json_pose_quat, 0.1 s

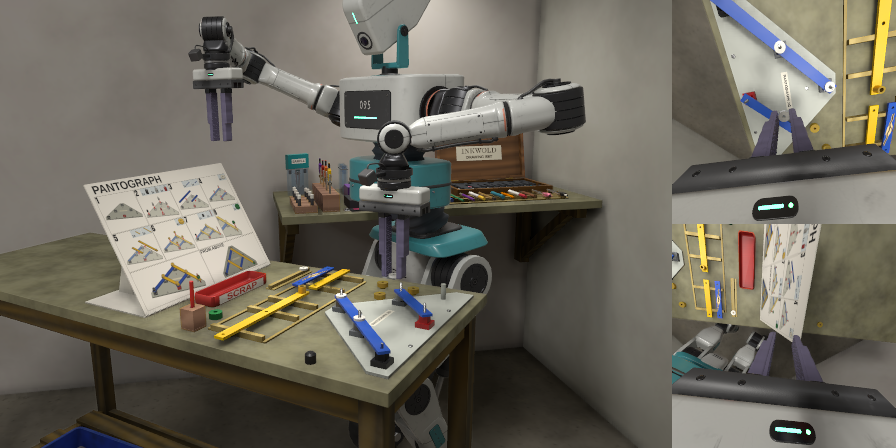R 469 -180 338, 0 0 -100, 42 -91 0, 31. L 347 373 97, 0 0 -100, 43 -90 0, 20. Base. Camera 1026 1241 435, -52 -83 -22, -84 54 -2
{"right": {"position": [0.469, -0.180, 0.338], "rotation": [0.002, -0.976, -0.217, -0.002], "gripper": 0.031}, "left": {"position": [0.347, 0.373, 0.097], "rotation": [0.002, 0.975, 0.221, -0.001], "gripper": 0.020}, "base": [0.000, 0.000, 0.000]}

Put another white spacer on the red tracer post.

{"right": {"position": [0.470, -0.180, 0.338]}, "left": {"position": [0.342, 0.423, 0.093], "rotation": [-0.003, 0.974, 0.225, 0.002], "gripper": 0.000}}
